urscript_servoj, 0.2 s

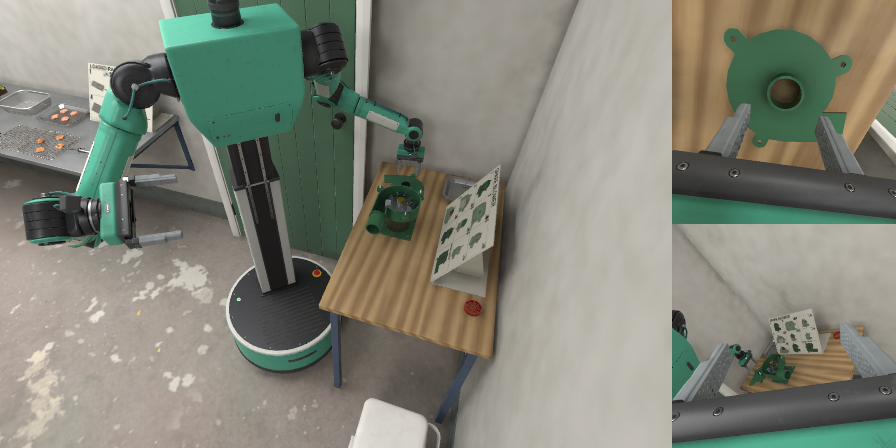R joints 19 37 7 118 -62 79 -20, 480 -226 647, 9 99 -11, 91 -13 -40, 110. L joints -47 13 53 87 47 -69 -93, -28 649 96, 1 -1 -100, -58 -81 0, 66. Torso joints 919. Base. Camera 1106 -127 1151, -65 25 -72, 37 93 -2
servoj([0.3241, 0.6512, 0.1176, 2.0559, -1.0856, 1.3872, -0.3408]) # right
rq_move(0) # right
servoj([-0.8192, 0.2244, 0.9252, 1.5239, 0.8165, -1.2130, -1.6286]) # left
rq_move(101) # left
set_torso([0.919])
set_base([0.000, 0.000, 0.0000])

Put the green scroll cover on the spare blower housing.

servoj([-0.7743, 0.2112, 0.9283, 1.4736, 0.7839, -1.1953, -1.5487]) # left
set_base([0.000, 0.000, -0.0002])
